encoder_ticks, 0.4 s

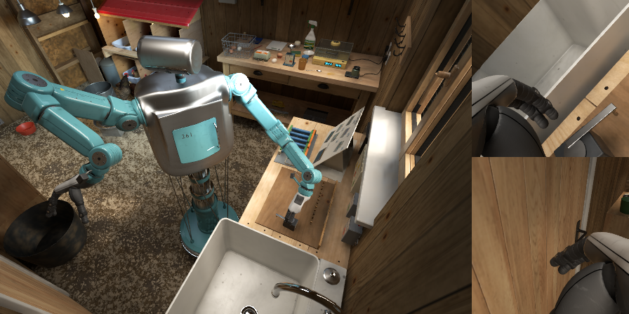R joints -10 135 7 130 -97 94 11, 352 -489 507, 50 -41 -76, -63 -78 0, 96, tips 15 -12 123, 21 106 124, 4 106 125. L joints 30 30 -22 62 71 -66 -67, 494 290 106, 0 0 -100, -49 87 0, 59, tips 15 -10 124, 24 -84 126, 6 -83 125. Torso joints 476. Base. Camera 919 -201 1139, -62 30 -72, 46 89 -2
1934,3582,2129,3523,942,3120,2177,96,15,-12,123,21,106,124,4,106,125,2392,2395,1798,2752,2851,1300,1284,59,15,-10,124,24,-84,126,6,-83,125,476,0,0,2048

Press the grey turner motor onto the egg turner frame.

1934,3582,2129,3523,942,3120,2176,96,15,-12,123,21,106,124,4,106,125,2395,2377,1797,2706,2854,1320,1248,58,16,-10,124,24,-84,126,6,-84,125,476,0,0,2048
